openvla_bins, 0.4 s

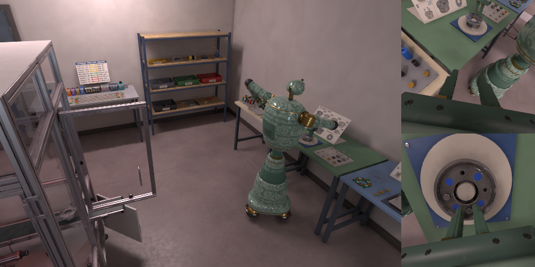R 1168 25 2557, -1 87 49, 89 -22 40, 19. L 760 -262 2760, 61 79 -8, -59 39 -71, 40. Base. Camera 2198, 0 -87 -49

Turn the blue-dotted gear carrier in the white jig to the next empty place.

122 123 140 128 84 103 44 128 128 128 128 128 128 93 128 128 128
